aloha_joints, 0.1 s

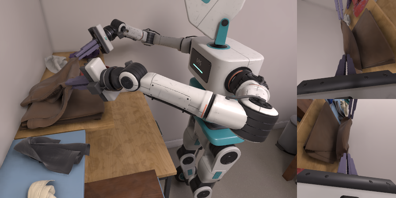R joints 89 42 -66 90 -103 43 -62, 681 -85 1261, 73 60 -33, 41 0 91, 4. L joints 113 52 -101 90 -73 28 -78, 679 159 1258, 73 -59 -34, -42 0 -91, 6. Torso joints 402. Base. Camera 546 756 1575, -18 -81 -55, -98 20 3
[1.968, 0.909, -1.757, 1.564, -1.277, 0.481, -1.359, 0.05, 1.551, 0.725, -1.157, 1.577, -1.806, 0.753, -1.089, 0.03, 0.402, 0.000, 0.000, 0.000]

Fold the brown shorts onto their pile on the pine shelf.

[1.983, 0.944, -1.787, 1.634, -1.319, 0.480, -1.290, 0.03, 1.531, 0.762, -1.160, 1.648, -1.823, 0.765, -1.032, 0.00, 0.402, 0.000, 0.000, 0.000]
